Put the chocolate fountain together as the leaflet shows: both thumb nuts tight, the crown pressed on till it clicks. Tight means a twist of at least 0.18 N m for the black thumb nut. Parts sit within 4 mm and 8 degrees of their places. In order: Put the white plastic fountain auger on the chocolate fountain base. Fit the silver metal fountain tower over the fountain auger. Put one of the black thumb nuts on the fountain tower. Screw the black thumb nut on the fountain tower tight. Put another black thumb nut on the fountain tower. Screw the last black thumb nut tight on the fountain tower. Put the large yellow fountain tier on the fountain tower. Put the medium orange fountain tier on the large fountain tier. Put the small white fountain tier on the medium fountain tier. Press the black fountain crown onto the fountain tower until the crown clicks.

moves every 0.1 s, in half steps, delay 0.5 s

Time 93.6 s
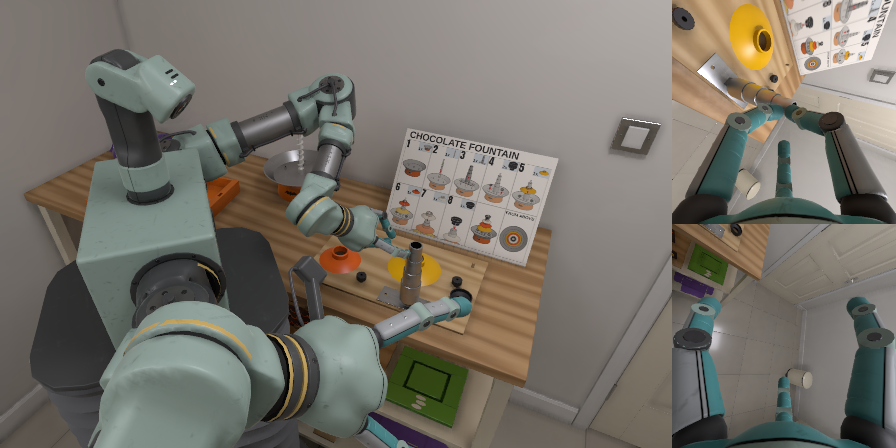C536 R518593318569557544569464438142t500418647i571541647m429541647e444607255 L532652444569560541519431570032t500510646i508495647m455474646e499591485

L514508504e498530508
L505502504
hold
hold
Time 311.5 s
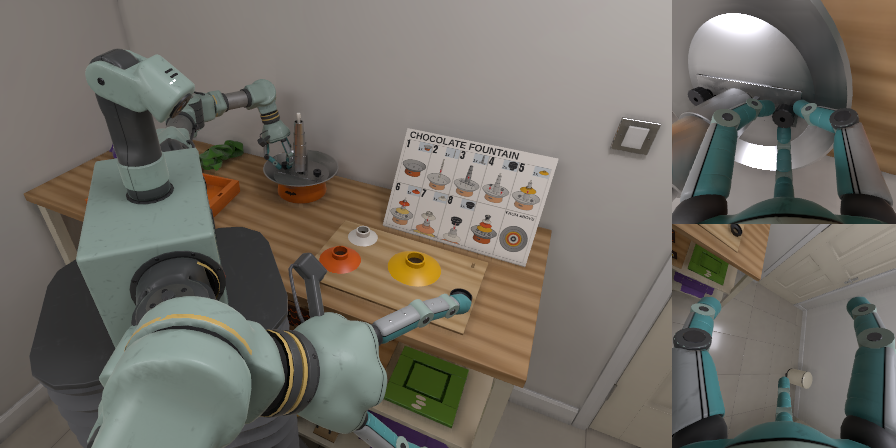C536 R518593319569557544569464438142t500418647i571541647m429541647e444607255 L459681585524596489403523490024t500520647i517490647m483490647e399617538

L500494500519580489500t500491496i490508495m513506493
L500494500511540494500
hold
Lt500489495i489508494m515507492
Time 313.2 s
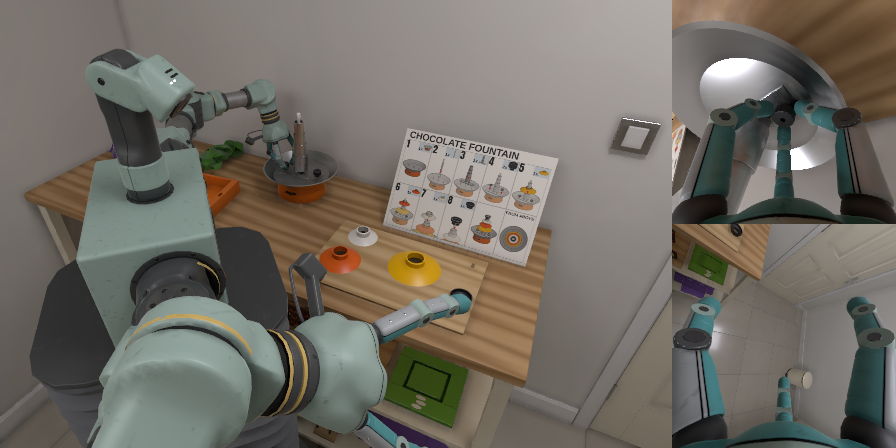C536 R518593319569557544569464438142t500418647i571541647m429541647e444607255 L459681585524597489409526533031t500524647i519488646m479488647e399617538

L499498498
hold
Li501498500
Lt500495500i496501500m505502500
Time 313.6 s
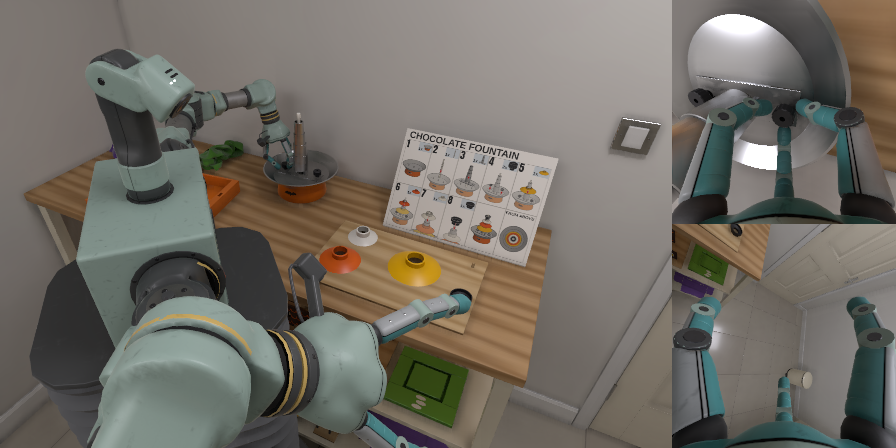C536 R518593319569557544569464438142t500418647i571541647m429541647e444607255 L458681585524597489404521479033t500525647i521489647m478488647e399617538

L499496498502506499500i495502500m505503500
L499496498505520497500t500494500m505503500
L499498498515558494500t500495500i495502500m504502500
L499498498524596489500t500493497i492504496m509505496
L499498498531624485500t500488494i486509492m515508492
L499498498533632484500t500489494i488509492
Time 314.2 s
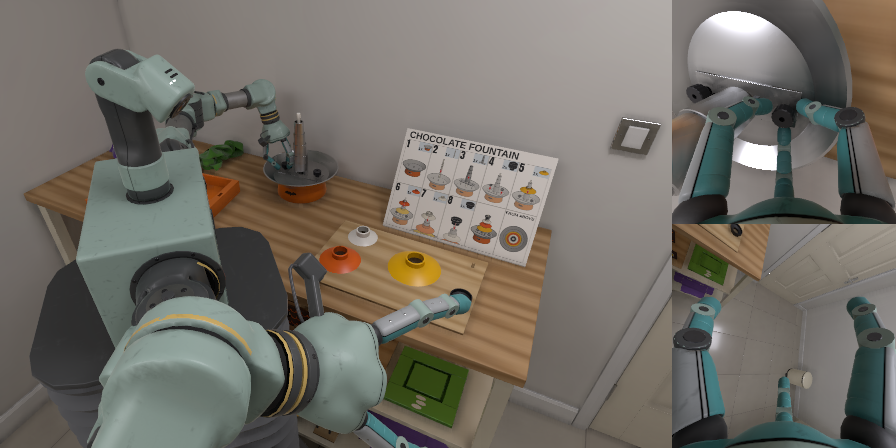C536 R518593319569557544569464438142t500418647i571541647m429541647e444607255 L458681585524596489405521478030t500523647i520489647m480489647e399617538

L499496498533630484500t500491496i490508494m513507493
L499496498529616486500t500490495i489509493m514507491
L499496498522580490500t500489495i488509493m516508491
Li488510493m516508490
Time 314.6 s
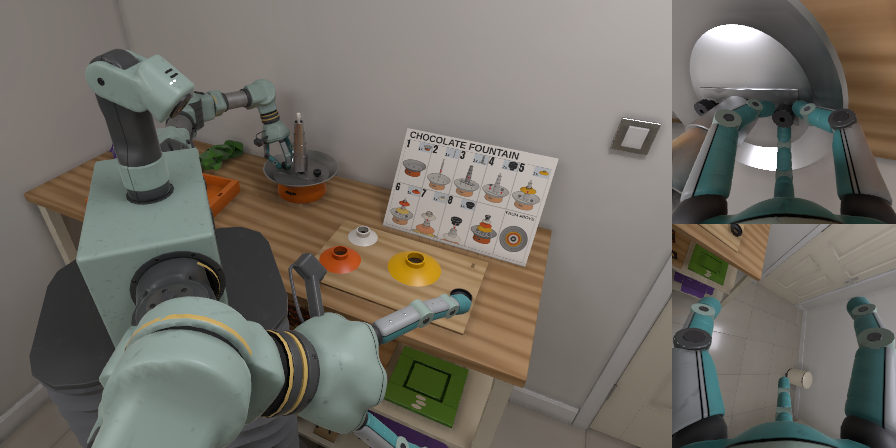C536 R518593319569557544569464438142t500418647i571541647m429541647e444607255 L458681585524597489405525516022t500519647i516490647m484491647e399617538

Lt500486493i486511492m520510488
Li485512491m521510487
Lt500485492
Lt500489495i489509494m516508491
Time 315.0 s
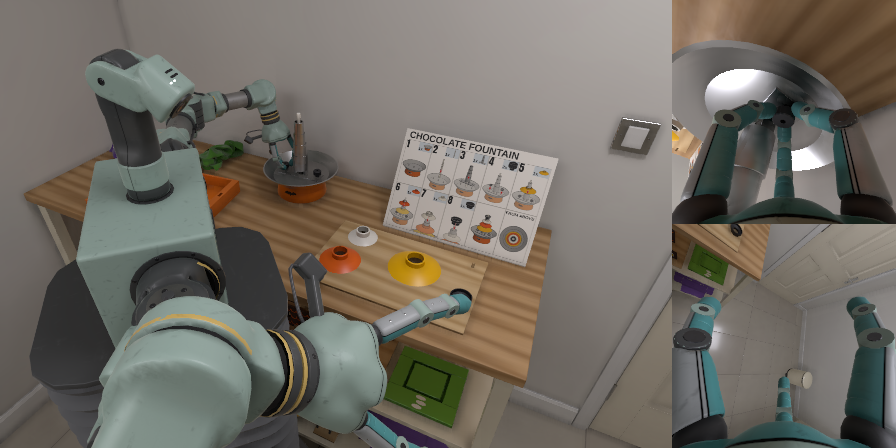C536 R518593319569557544569464438142t500418647i571541647m429541647e444607255 L458681585523597489444523579020t500519646i515490645m484491647e399618538

L500494500497494499500t500496498i496503498m506503497
L499494498494480501500t500501500i501500500m499500500
L499494498487442505500t500502500i502499500m498499500
L497496499478404510500t500503500i502498500m497499500
L499498498471376514500t500503500i502498500m497499500
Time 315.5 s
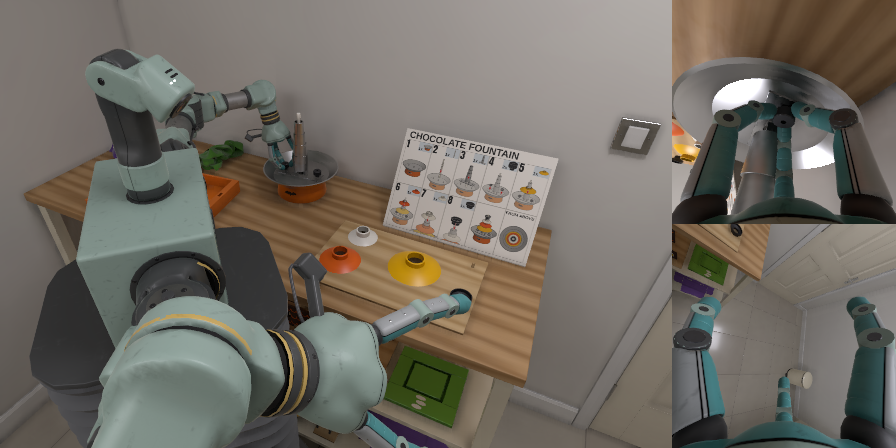C536 R518593319569557544569464438142t500418647i571541647m429541647e444607255 L458681585523597489453521586020t500518646i514490645m484491647e399618538

L499498498467368514500t500503500
L499498498467370516500m497498500
L497496499471384514500i502500500
L497496499480420509500t500501500i502500501
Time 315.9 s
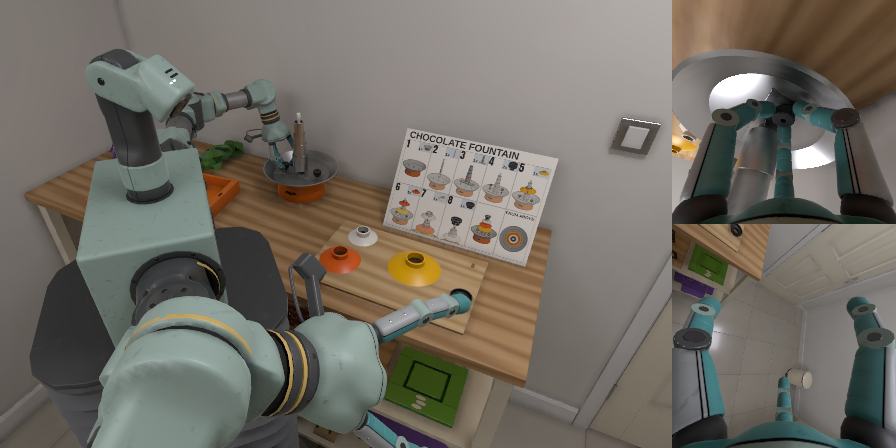C536 R518593319569557544569464438142t500418647i571541647m429541647e444607255 L458681585524597489431525568026t500521646i518489645m482490647e398617538

L496498497
Li502499501
hold
hold
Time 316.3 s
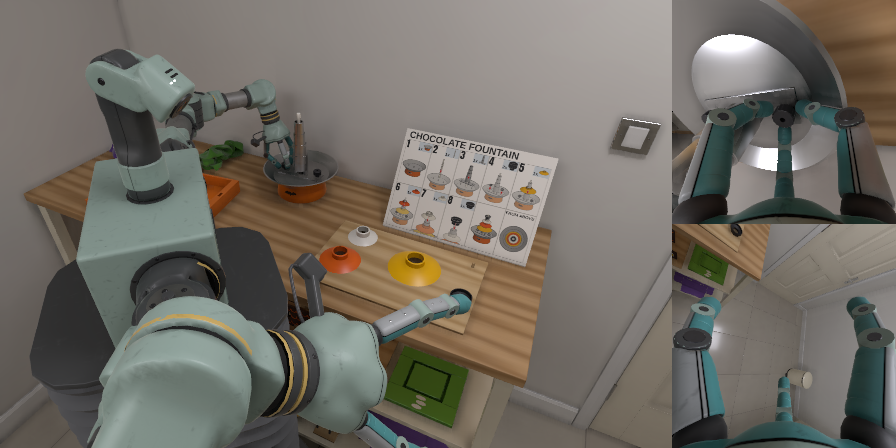C536 R518593319569557544569464438142t500418647i571541647m429541647e444607255 L459681585524597489403524496031t500524646i519488645m479489647e399617538

L499496498502508499500t500497501i497501501m505502500
L499496498505520497500t500496501m506502500
L499496498515558494500t500496500i496502500m506503499
L499498498524596489500t500494500i495503500m505502500
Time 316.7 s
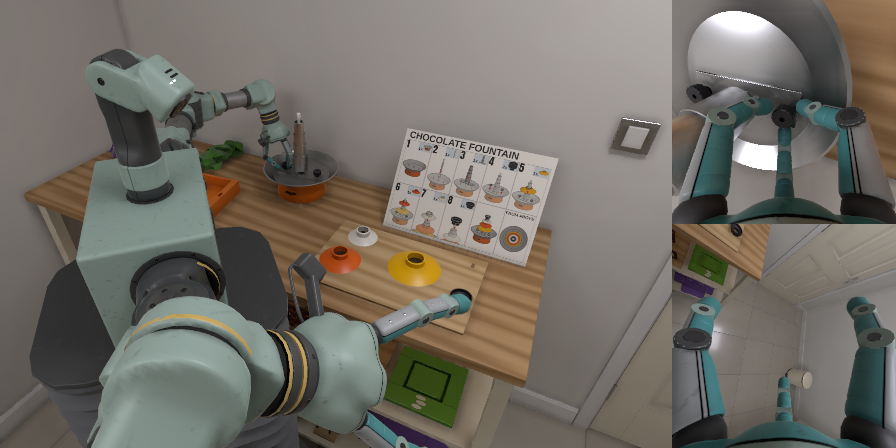C536 R518593319569557544569464438142t500418647i571541647m429541647e444607255 L458681585524596489405521478033t500525646i521489646m478488647e399617538

L499498498532624487500t500494498i493504497m507504497
L499498498533632484500t500488495i485508492m515508492
L499498498533628484500t500485492i481512488m521511487
L499496498529616486500t500487493i484510490m518510489
L499496498520580491500t500489494i486510492m517509490e501494502
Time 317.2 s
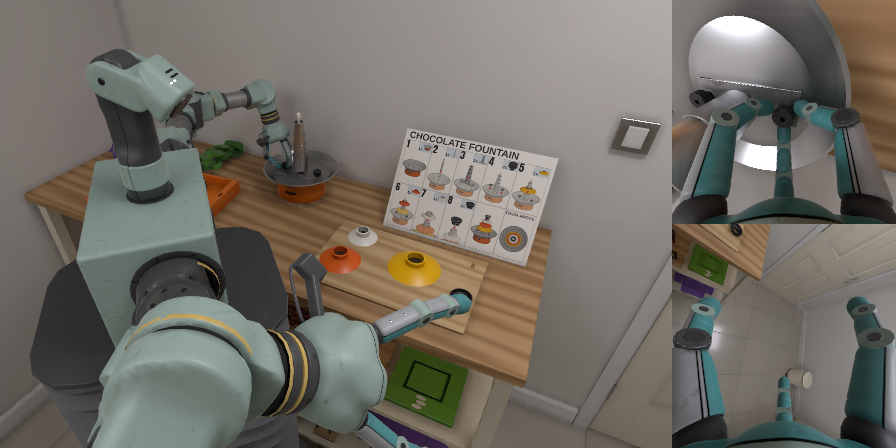C536 R518593319569557544569464438142t500418647i571541647m429541647e444607255 L458681585524596489403524498025t500521647i518490647m483490647e399617538

Lm518509490
Lt500487494i486510492m520509488
Lt500486493i484511491m521510487
Lt500485493m522510487
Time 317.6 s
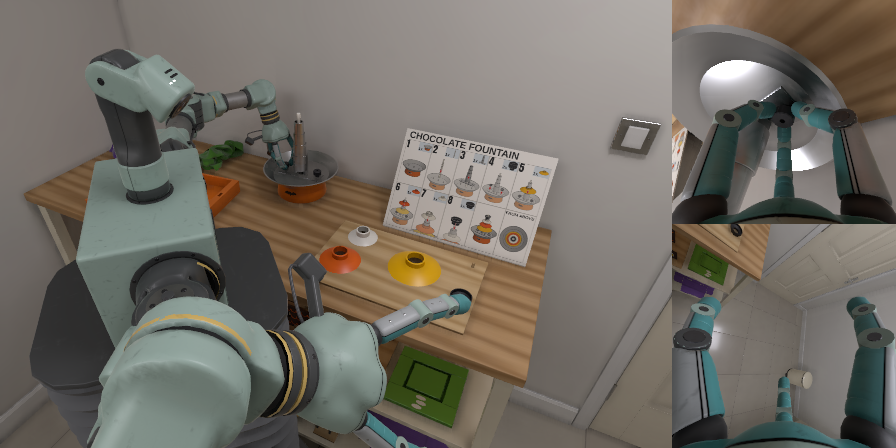C536 R518593319569557544569464438142t500418647i571541647m429541647e444607255 L458681585524596489432525569020t500518646i515490646m484491647e399618538

hold
hold
L499494498499494498500t500493497i492506496m512506494
L499494498496480500500t500501500i499500500m500501500
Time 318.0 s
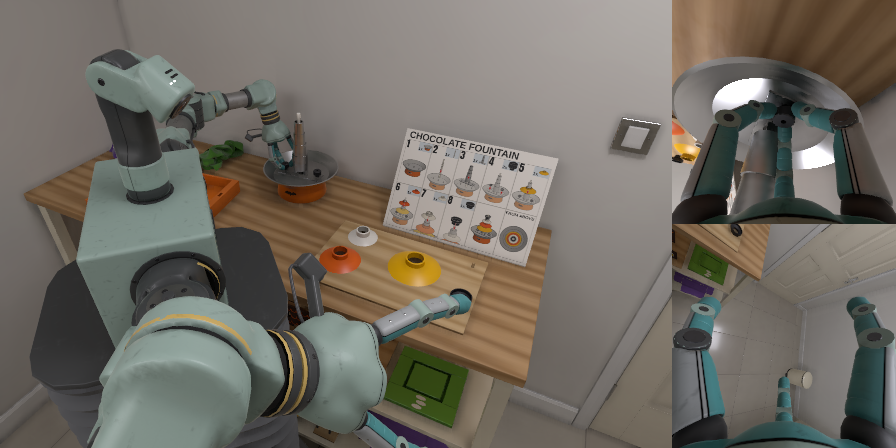C536 R518593319569557544569464438142t500418647i571541647m429541647e444607255 L458681585523597489453521585020t500518646i515491645m484492647e399617538

L499496498487442505500t500502500i501499500m499499500
L499496498478404510500t500502500i502498500m497499500
L499496498471376514500t500503500i502498500m497499500
L499496498467368516500t500503500i502498500m497499500
L499498498467372514500
L499498498470384512500i502499500m498498499
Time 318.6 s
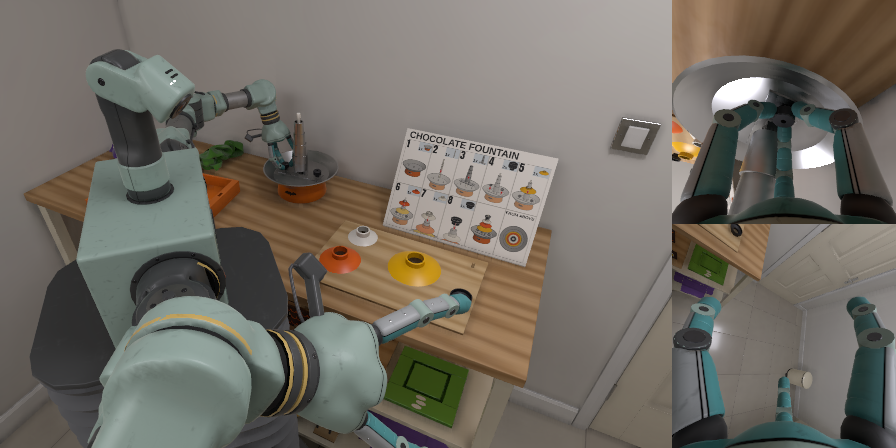C536 R518593319569557544569464438142t500418647i571541647m429541647e444607255 L458681585524596489447522582023t500520646i516491646m483491647e399617538

L497498499480420509500t500501500
Li502500501
hold
Li501499501
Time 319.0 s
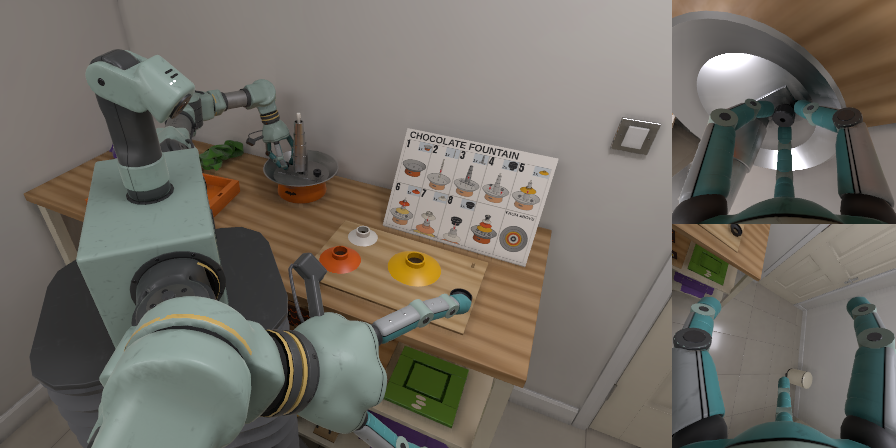C536 R518593319569557544569464438142t500418647i571541647m429541647e444607255 L458681585524597490406526524029t500523646i519488646m480490647e399617538

Li501498500
Lt500497500i496501500m503501500
L501498497502508499500t500496500m504502500
L499498498505520497500t500496500
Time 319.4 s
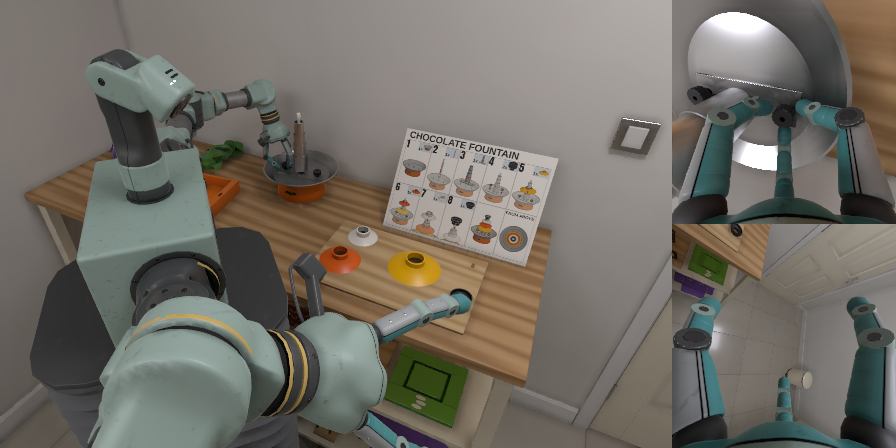C536 R518593319569557544569464438142t500418647i571541647m429541647e444607255 L458681585524596489405521478033t500524646i521489646m479488646e399617538

L499496498515558494500t500496500i496502500m504502500
L496496497524596489500t500501500i496502500m504502500
L498496496531624485500t500497499i496503498m504502498
L499498498533632484500t500491496i489507494m510506495
L499498498533628484500t500484493i483512489m518509489
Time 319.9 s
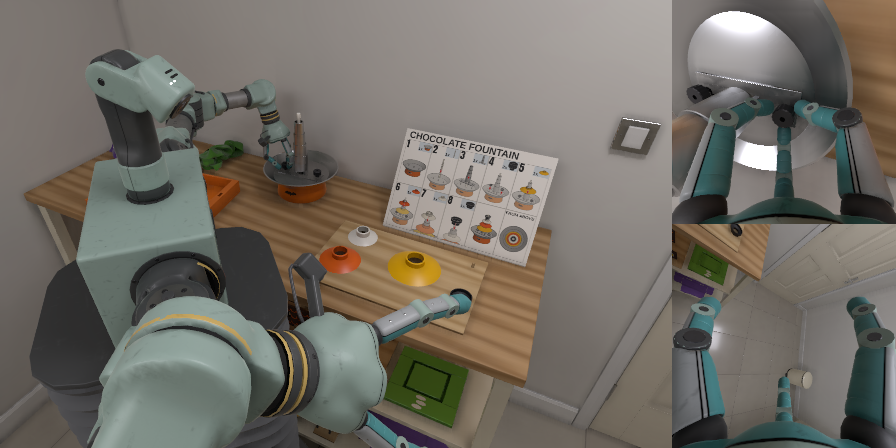C536 R518593319569557544569464438142t500418647i571541647m429541647e444607255 L459681585524596489404522482026t500521646i518490647m481490646e399617538

L497496499529616486500t500482491i481513487m521511487
L497496499520580491500t500485493i483512490m519510489
Lt500488494i487510492m516508491
hold
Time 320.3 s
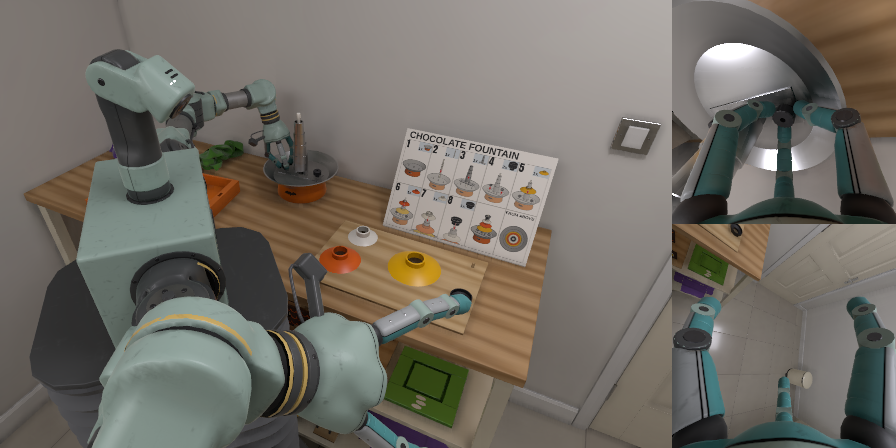C536 R518593319569557544569464438142t500418647i571541647m429541647e444607255 L459681585524596489415526545023t500520646i515490646m483491646e399617538

L499494498502502499500t500486494i485512491m519510489
Lt500484492i482513489m521511487
Lt500482490i480515486m524512484
Lt500486493i485511491m518509489
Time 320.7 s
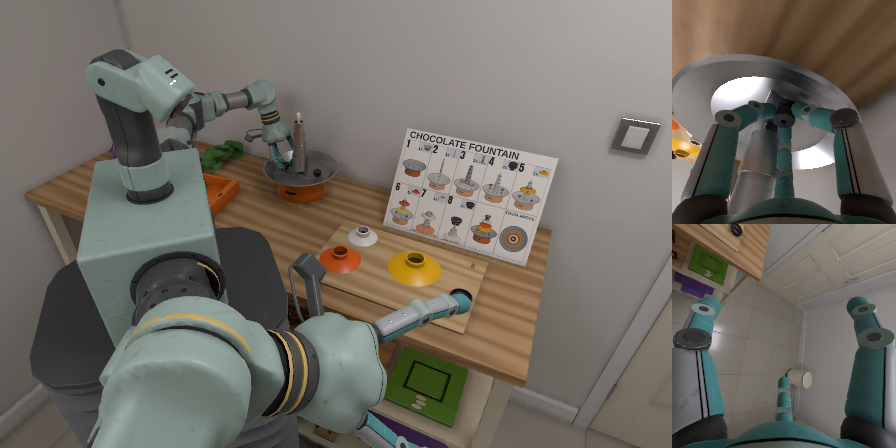C536 R518593319569557544569464438142t500418647i571541647m429541647e444607255 L458681585523597489452522585020t500519646i514490645m484491646e399618538

L497494499499492498500t500495498i495504497m506503497
L497494499496478500500t500501500i501500500m499500500
L497496499487442505500t500503500i502499500m498499500
L499496498476404511500t500504500i502498500m497499500
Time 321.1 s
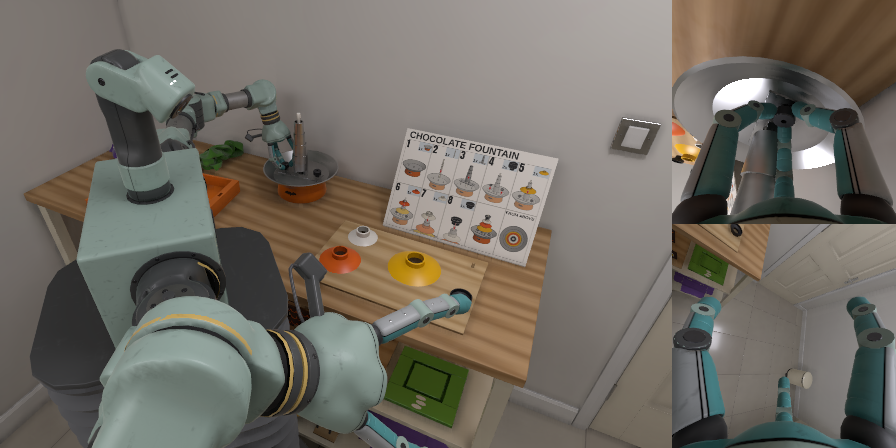C536 R518593319569557544569464438142t500418647i571541647m429541647e444607255 L458681585523597489453521586020t500519646i514491645m484492646e399617538

L499498498469378515500
L499498498467368516500i501499500
L499498498469372515500m498499500
L499496498473384513500t500501500i502499501
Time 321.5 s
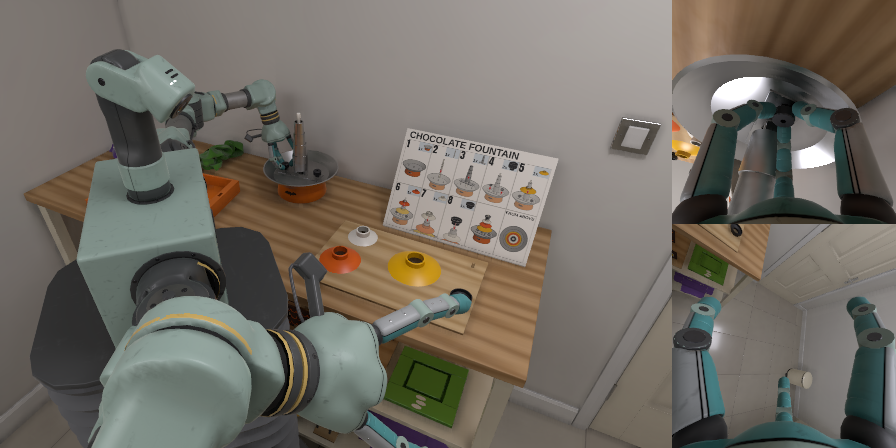C536 R518593319569557544569464438142t500418647i571541647m429541647e444607255 L458681585524596489442523578024t500520646i517490645m482490646e398617538

L499496498480420509500
Li502499501m499499500
Li502500500
hold
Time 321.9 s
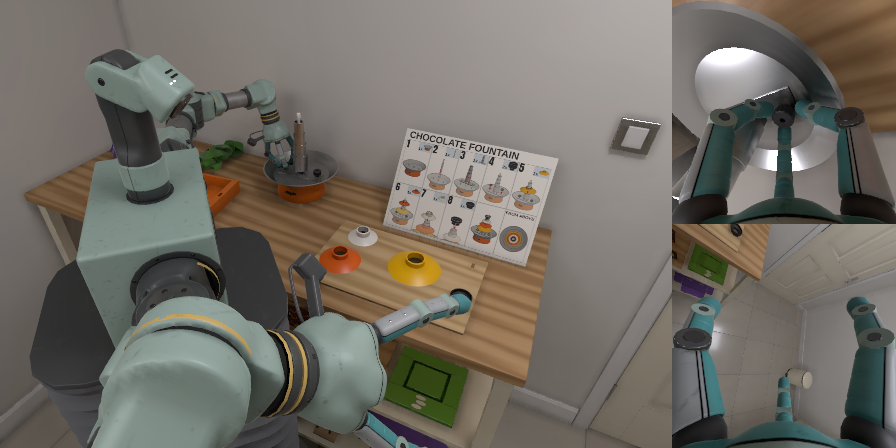C536 R518593319569557544569464438142t500418647i571541647m429541647e444607255 L458681585524597489404525514029t500523646i518488645m480489646e399617538

Li501498500
Lt500497501i498500501m503501500
L499498498502506499500i497501501m504502500
L499498498505520497500t500496500m504502500
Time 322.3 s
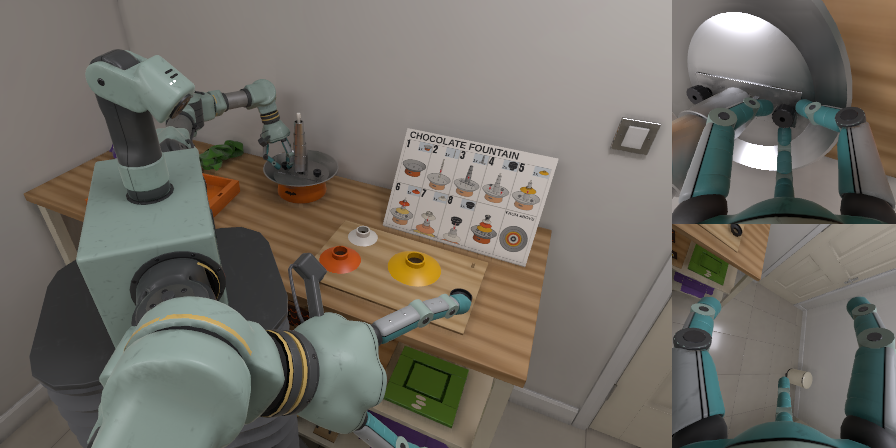C536 R518593319569557544569464438142t500418647i571541647m429541647e444607255 L458681585524597489405521478032t500524646i520489646m479488646e399617538

L499498498514558492500t500495500i495502500m504502500
L499496498525596488500t500499500i499500500m501500500
L499496498531624485500t500492497i490506495m509505496
L499496498533632484500t500485492i482511489m517510490
L497498499533628484500t500481490i478514486m522512486
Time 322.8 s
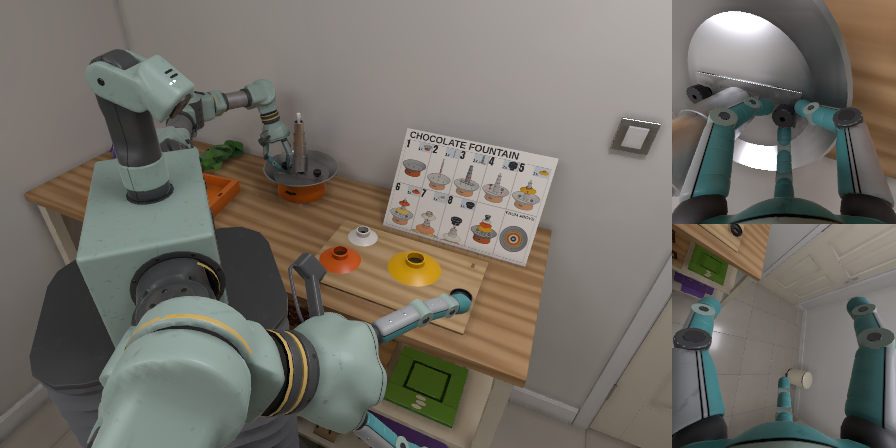C536 R518593319569557544569464438142t500418647i571541647m429541647e444607255 L458681585524596489404521480027t500522647i519490647m481489646e399617538

L497496499529616486500t500483491i481512488m520511487
L499494498522580490500
Lt500486493i485511490m518510489
Lt500488494i487510492m516509490
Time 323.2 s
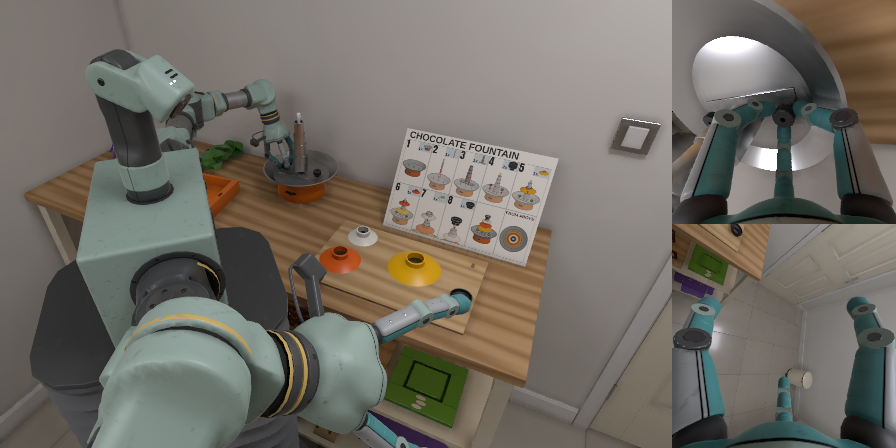C536 R518593319569557544569464438142t500418647i571541647m429541647e444607255 L458681585524596489411526536022t500520647i516490646m484491646e399618538

Lt500485493i485512491m519510488
Lt500483491i482514489m522512486
Lt500486493i485511491m518510489
L498494501498492501500t500495498i494504498m506503497
